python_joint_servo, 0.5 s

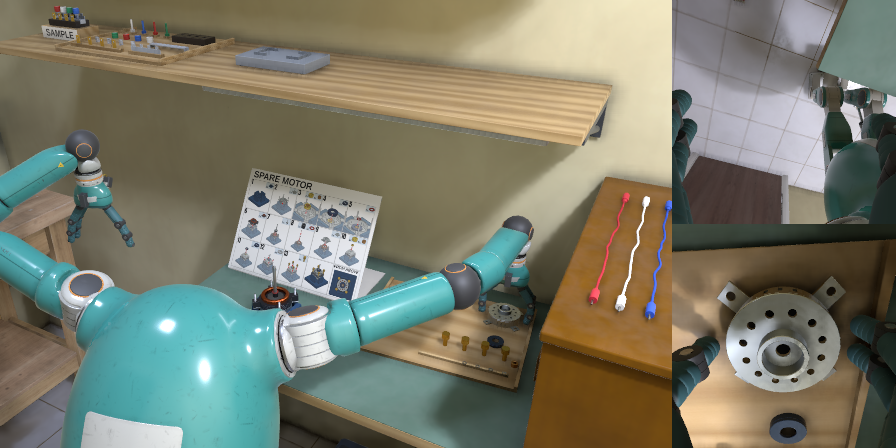R joints 100 86 -76 43 -78 90 -99, 537 -628 880, -1 0 -100, -18 -98 0, 96, tips 0 -57 146, 12 56 147, -12 56 147. L joints 127 109 -57 122 -51 115 -37, 320 341 1095, 0 0 -100, 0 -100 0, 126, tips 0 75 145, 12 -74 147, -12 -74 147. Torso joints 377. Camera -834 -500 1815, 86 20 -46, 22 -98 0
right.servo_j([1.738, 1.494, -1.333, 0.747, -1.364, 1.569, -1.725])
right.gripper.move(0.096)
right.move_thumb(0.000, -0.057, 0.146)
right.move_index(0.012, 0.056, 0.147)
right.move_middle(-0.012, 0.056, 0.147)
left.servo_j([2.222, 1.901, -0.987, 2.122, -0.895, 2.011, -0.650])
left.gripper.move(0.126)
left.move_thumb(0.000, 0.075, 0.145)
left.move_index(0.012, -0.074, 0.147)
left.move_middle(-0.012, -0.074, 0.147)
torso.move(0.377)

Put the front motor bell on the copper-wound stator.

right.servo_j([1.737, 1.495, -1.332, 0.748, -1.364, 1.568, -1.723])
right.gripper.move(0.070)
right.move_thumb(0.000, -0.044, 0.145)
right.move_index(0.012, 0.042, 0.144)
right.move_middle(-0.012, 0.041, 0.143)
